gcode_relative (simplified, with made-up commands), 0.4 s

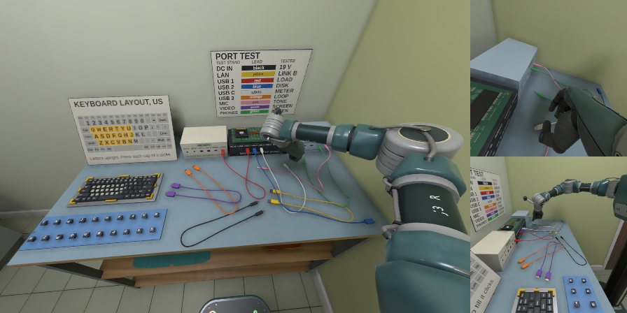R 613 -280 78, 30 -5 -95, -20 -98 -1, 10, tips 18 29 106, 18 64 108, 7 43 75, -10 40 66, -21 39 60. Base. Head -4 45. Camera 135 -9 566, 70 -5 -71, -7 -100 0

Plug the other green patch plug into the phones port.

G91 G1 X-5.6 Y-62.5 Z-10.3 A0.2 B1.8 C-2.7 S9.8
